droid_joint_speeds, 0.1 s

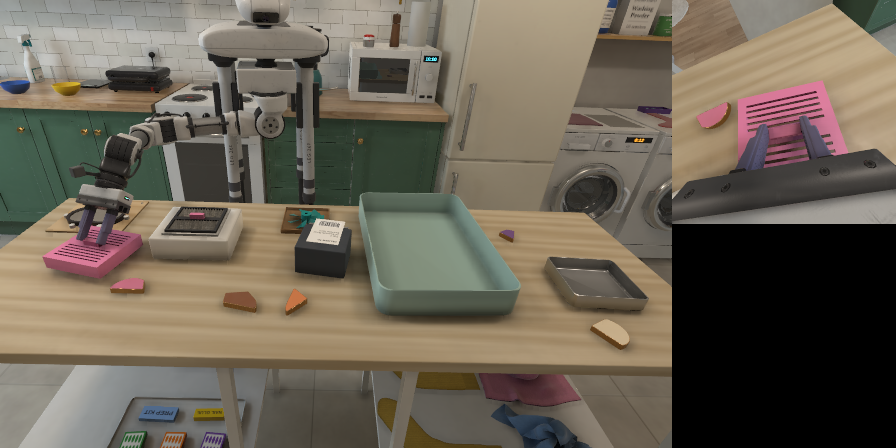R joints 86 87 -81 91 -114 61 -149, 796 -430 65, 63 -28 -73, -40 -92 1, 43. Torso joints 554. Base. Camera 1660 -14 567, -85 16 -50, 17 98 3

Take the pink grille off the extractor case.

[0.01, -0.05, -0.06, -0.01, -0.06, -0.06, 0.01, 0.70, 0.013, 0.000, 0.000, 0.00]
